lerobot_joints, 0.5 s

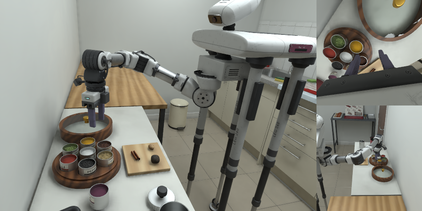R joints 40 109 -82 92 -70 98 -91, 756 75 124, 0 0 -100, -58 -82 0, 54. Torso joints 567. Base. Camera 827 805 485, -37 -85 -38, -93 37 7
{"j1.pos": 40.3, "j2.pos": 108.9, "j3.pos": -81.5, "j4.pos": 91.6, "j5.pos": -70.5, "j6.pos": 97.6, "j7.pos": -90.6, "grip.pos": 49, "t1.pos": 566.8, "forward.pos": 0.0, "left.pos": 0.0, "turn_left.pos": 0.0}

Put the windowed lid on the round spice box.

{"j1.pos": 49.8, "j2.pos": 107.2, "j3.pos": -82.3, "j4.pos": 87.9, "j5.pos": -72.8, "j6.pos": 98.2, "j7.pos": -104.2, "grip.pos": 49, "t1.pos": 566.2, "forward.pos": -0.2, "left.pos": -0.2, "turn_left.pos": 0.0}
